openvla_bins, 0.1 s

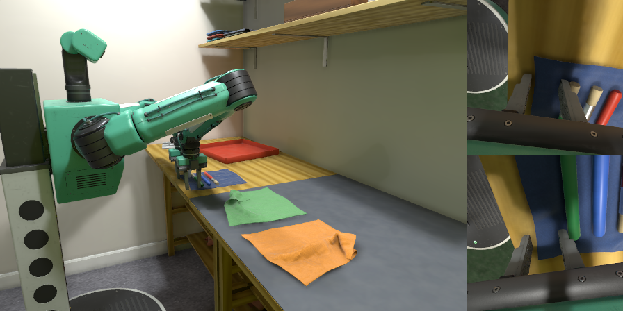R -161 119 1287, 2 97 25, 92 -12 37, 37. L -217 86 1419, 2 97 25, 92 -12 37, 38. Base. Camera 443, 0 -97 -25

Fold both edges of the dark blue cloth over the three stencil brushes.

128 128 128 128 128 128 69 128 128 128 128 128 127 67 128 128 128
